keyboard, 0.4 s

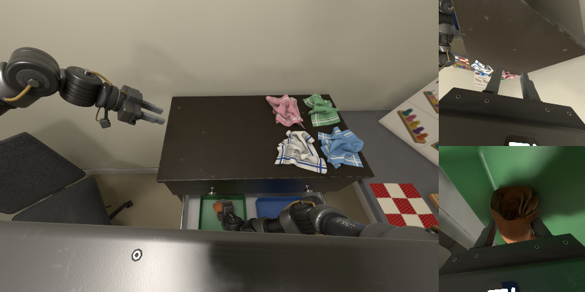R 18 920 209, -21 79 57, -4 58 -81, 66. L -200 417 391, 67 71 21, -30 0 95, 38. Base. Camera 962, 0 84 54, 100 0 0

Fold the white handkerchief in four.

R> d3 r11 s8
